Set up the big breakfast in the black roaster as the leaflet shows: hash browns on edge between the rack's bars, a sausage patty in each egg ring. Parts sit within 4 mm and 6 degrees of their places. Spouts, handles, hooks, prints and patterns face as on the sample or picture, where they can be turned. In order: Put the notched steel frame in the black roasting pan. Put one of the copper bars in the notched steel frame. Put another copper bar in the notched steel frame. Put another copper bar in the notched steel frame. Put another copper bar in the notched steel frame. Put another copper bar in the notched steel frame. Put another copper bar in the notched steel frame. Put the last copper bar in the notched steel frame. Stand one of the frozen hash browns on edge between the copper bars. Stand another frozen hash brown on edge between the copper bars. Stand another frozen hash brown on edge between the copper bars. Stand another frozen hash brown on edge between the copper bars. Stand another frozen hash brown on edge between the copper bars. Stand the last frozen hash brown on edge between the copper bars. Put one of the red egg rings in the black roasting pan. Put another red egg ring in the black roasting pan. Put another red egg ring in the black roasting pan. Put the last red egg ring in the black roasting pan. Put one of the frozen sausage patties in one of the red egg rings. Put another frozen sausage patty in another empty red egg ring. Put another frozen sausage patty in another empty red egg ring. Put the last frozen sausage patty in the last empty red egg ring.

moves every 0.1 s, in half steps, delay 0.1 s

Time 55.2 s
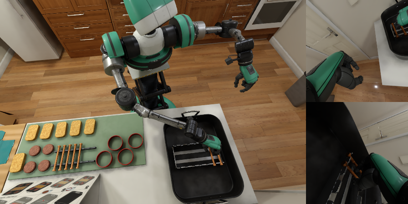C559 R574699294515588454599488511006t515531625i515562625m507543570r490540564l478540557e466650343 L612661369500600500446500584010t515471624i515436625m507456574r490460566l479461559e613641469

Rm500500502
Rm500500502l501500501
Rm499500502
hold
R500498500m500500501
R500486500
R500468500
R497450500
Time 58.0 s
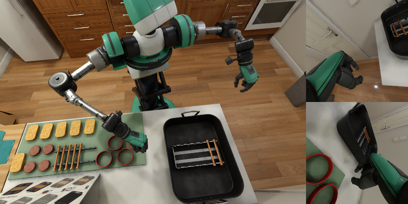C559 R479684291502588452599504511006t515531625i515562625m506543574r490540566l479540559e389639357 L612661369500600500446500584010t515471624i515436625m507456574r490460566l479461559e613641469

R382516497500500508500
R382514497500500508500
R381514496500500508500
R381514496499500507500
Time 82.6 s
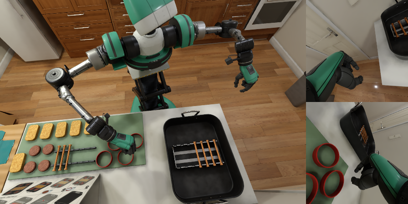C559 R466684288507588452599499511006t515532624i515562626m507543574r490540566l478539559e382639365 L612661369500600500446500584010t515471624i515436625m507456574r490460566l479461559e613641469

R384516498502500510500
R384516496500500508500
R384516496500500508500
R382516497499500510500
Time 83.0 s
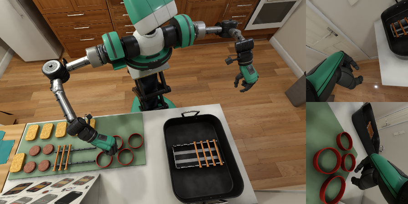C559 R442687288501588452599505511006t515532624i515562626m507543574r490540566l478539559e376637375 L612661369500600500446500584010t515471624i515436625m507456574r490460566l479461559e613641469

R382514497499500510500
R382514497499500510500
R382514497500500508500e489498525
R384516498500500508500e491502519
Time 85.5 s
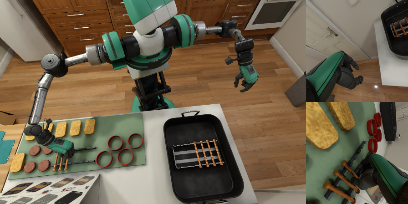C559 R383702286487586450597520511006t515532624i515562626m507543574r490541566l478539559e371635384 L612661369500600500446500584010t515471624i515436625m507456574r490460566l479461559e613641469

hold
Rt500505500i501494500
R500500500
Rt500505500i501493500
Rt500501500i500496500
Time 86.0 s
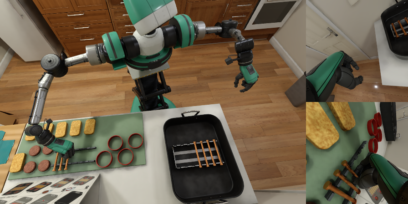C559 R383702286487586450597520511001t515535624i516558626m507543574r490540566l478539559e371635384 L612661369500600500446500584010t515471624i515436625m507456574r490460566l479461559e613641469

Rt500505498i501494497m500500499r500500499
R500500500t501508497i502492496m500500497r500500497l501500497
Ri501493497
Rt501509498i501491498m500500497r500500497
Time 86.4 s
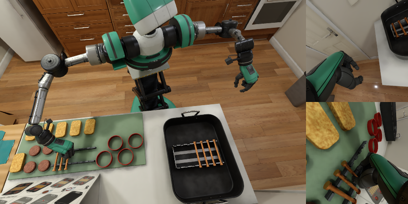C559 R383702286487586450597520511000t515535624i516556625m507544573r490540565l478539558e371635384 L612661369500600500446500584010t515471624i515436625m507456574r490460566l479461559e613641469

Rm500500497r500500497l501501498
Rt501508498m500500497l500501498
Rm500500497r500500497l500500498
R500498500m500500497l500500498
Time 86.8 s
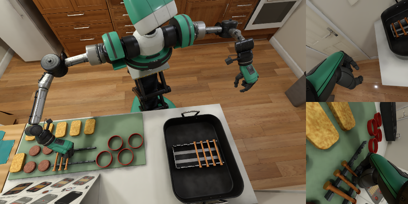C559 R383702286487586450597520511000t515536625i516556626m507544569r490540561l479540555e371635384 L612661369500600500446500584010t515471624i515436625m507456574r490460566l479461559e613641469

R500486500
R503472500m500501498r500501498l500501499
R518462500
R540462500
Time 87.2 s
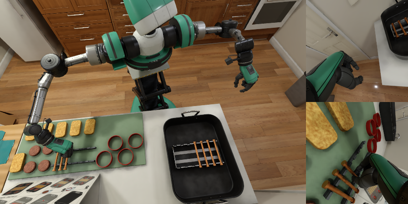C559 R383699286488586450597520511000t515536625i516556626m507544565r490540559l478541553e371634385 L612661368500600500446500584010t515471624i515436625m507456574r490460566l479461559e613641469

R571466501501500499500t500506499i501494498r500501500
R596470500500500497500t501505499m500499501r500501501l501500501
R612476500501500496500t501506498m500499502
R616480502501498493500i501495498r500500502l500499502
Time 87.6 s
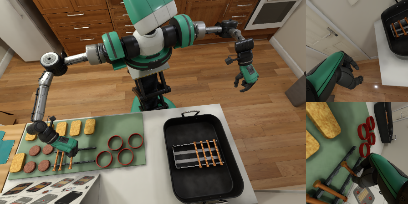C559 R396693286488586451597520511000t515535625i516556626m507544565r490542558l478541553e371634386 L612661369500600500446500584010t515471624i515436625m507456574r490460566l479461559e613641469

R618482503501498493500m500500502
R618486503500500492500
R619486501501500490500
R619486501501500490500
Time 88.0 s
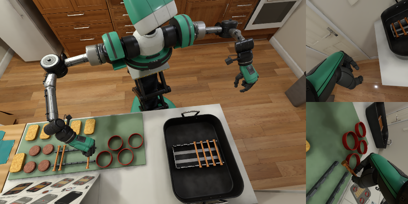C559 R420689287492587451598515511000t515536624i516556626m507544568r490542560l478540555e372634382 L612661369500600500446500584010t515471624i515436625m507456574r490460566l479461559e613641469

R619484501501500490500
R618486503501500490500
R616486502501500490500
R616486502501500490500
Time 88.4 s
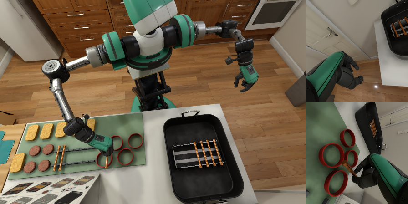C559 R444686287498588452599509511000t515536624i516556626m507544568r490542560l478540555e376637374 L612661369500600500446500584010t515471624i515436625m507456574r490460566l479461559e613641469

R616486502501500490500e535510448
R619484501499498489500e539504447
R619484501499498489500e546506445
R618486503501500490500
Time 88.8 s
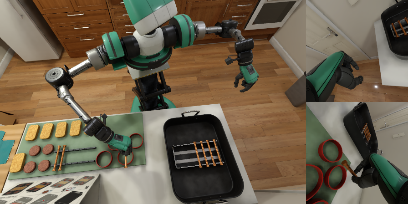C559 R468683287504588453599502512000t515536624i516556626m507544568r490542560l478540555e383639364 L612661369500600500446500584010t515471624i515436625m507456574r490460566l479461559e613641469

R616486502501500490500
R616488502500500492500
R616486502500500492500t500506498i501493498
R618486503501500490500t500507498i501492498m500500499r500500499l501500499e572502452
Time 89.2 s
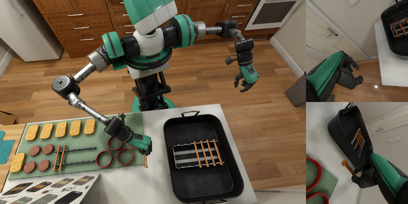C559 R492681288509588454599496512000t515536624i516556626m507544568r490542560l478540555e395641353 L612661369500600500446500584010t515471624i515436625m507456574r490460566l479461559e613641469

R618486503501500490500t500508498i501491497m500500498
R618486503499500489500t501508498r500501498l500501498
R616492502499500489500m500500498
R616498502501500490500
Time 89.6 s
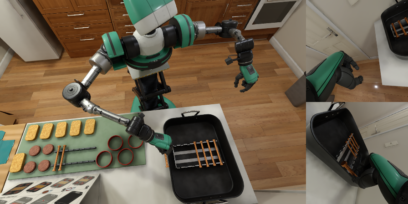C559 R516678289515588454599489512000t515535624i516555626m507544566r490542559l479540553e410642344 L612661369500600500446500584010t515471624i515436625m507456574r490460566l479461559e613641469

R613512502500500492500r499500499e589508475
R605526502500500492500e583510482
R582544501500500492500
R558556501500500492500
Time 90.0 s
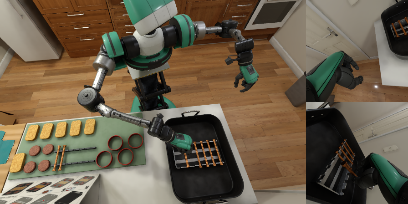C559 R539680289520587455598483512000t515535625i516555626m507544565r490542558l478541553e428644338 L612661369500600500446500584010t515471624i515436625m507456574r490460566l479461559e613641469

R530558500
R513546501500500494500
R503526500
hold
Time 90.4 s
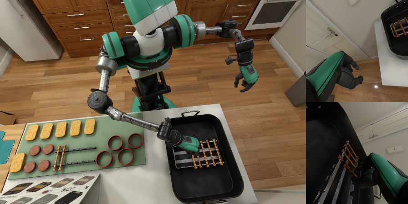C559 R548691289524586455597479512000t515535625i516555626m507544565r489542558l478541553e435650338 L612661368500600500446500584010t515471624i515436625m507456574r490460566l479461559e613641469

hold
R497500500
hold
hold
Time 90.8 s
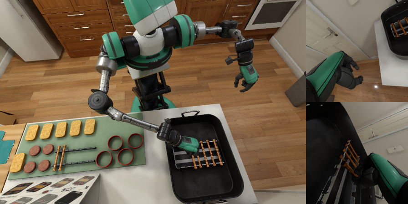C559 R548692289525586455597478512000t515535625i516555626m507544565r489542558l478541553e435650339 L612661369500600500446500584010t515471624i515436625m507456574r490460566l479461559e613641469

R497502503
R498508506500502500500
R498514506
R499518504500502500500
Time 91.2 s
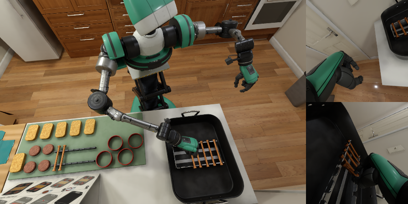C559 R547693290524586455597478511000t515535625i516555626m507544565r489542558l478541553e435651339 L612661369500600500446500584010t515471624i515436625m507456574r490460566l479461559e613641469

R499518501500502500500
R500518503
R500514503
R500512500t501507498i501494498
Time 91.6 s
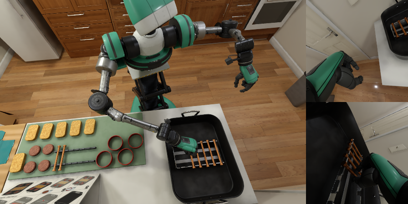C559 R547697290524586455597478510000t515535625i516555626m507544565r489542558l478541553e435652339 L612661369500600500446500584010t515471624i515436625m507456574r490460566l479461559e613641469

R500506500t500502499i500498499
Rt500499500i500501500
R500500500t500499500i500501500
Rt500498500i500502500
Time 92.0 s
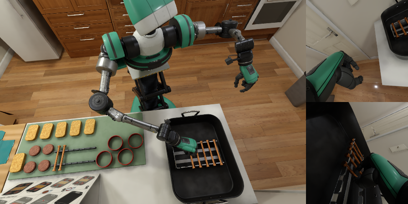C559 R547698290524586455597478510001t515534625i516557626m507544565r489542558l478541553e435653339 L612661369500600500446500584010t515471624i515436625m507456574r490460566l479461559e613641469

Rt500497500i500502500
Rt500496500i499504500
Rt500499500i499504500m500500502r500499502l500499502
Rr500499505l500499504
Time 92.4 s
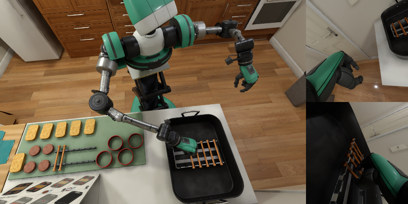C559 R547699290524586455597478510006t515531625i516560626m507544565r489542558l478541553e435653339 L612661369500600500446500584010t515471624i515436625m507456574r490460566l479461559e613641469

Rm499499507
Rr500500503l500500503
Rm500500505r500500502l501500502
Rr500500502
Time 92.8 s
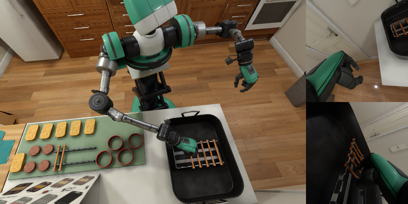C559 R547699290524586455597478510006t515532625i515562626m506543571r490541563l478540557e435653339 L612661369500600500446500584010t515471624i515436625m507456574r490460566l479461559e613641469

Rm500501502r500500502l501500501
Rl500500501
Rr500499501
R499492501l500499501
R499478501r500499501
R497460500
